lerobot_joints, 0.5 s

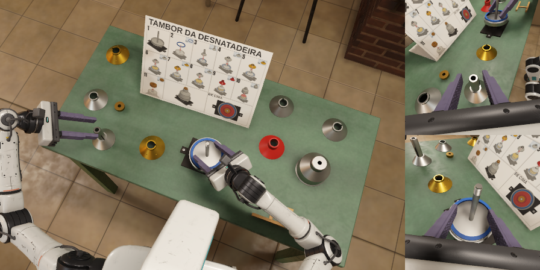R joints 43 29 -50 123 -139 73 20, 484 18 77, 51 57 -64, 75 -67 0, 72. L joints 21 57 11 83 -79 99 -63, 474 398 109, 31 -70 -64, -91 -41 0, 48. Torso joints 328. Camera 118 -45 1210, 35 7 -93, 22 -98 0
{"right_j1.pos": 42.6, "right_j2.pos": 28.5, "right_j3.pos": -49.7, "right_j4.pos": 122.6, "right_j5.pos": -139.0, "right_j6.pos": 72.5, "right_j7.pos": 20.5, "right_grip.pos": 56, "left_j1.pos": 21.3, "left_j2.pos": 56.7, "left_j3.pos": 10.8, "left_j4.pos": 83.1, "left_j5.pos": -79.4, "left_j6.pos": 98.6, "left_j7.pos": -63.0, "left_grip.pos": 37, "t1.pos": 328.4}

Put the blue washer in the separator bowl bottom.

{"right_j1.pos": 41.4, "right_j2.pos": 28.7, "right_j3.pos": -50.6, "right_j4.pos": 122.1, "right_j5.pos": -140.4, "right_j6.pos": 71.4, "right_j7.pos": 20.0, "right_grip.pos": 58, "left_j1.pos": 19.3, "left_j2.pos": 55.2, "left_j3.pos": 10.4, "left_j4.pos": 83.5, "left_j5.pos": -80.6, "left_j6.pos": 96.6, "left_j7.pos": -64.3, "left_grip.pos": 37, "t1.pos": 328.4}
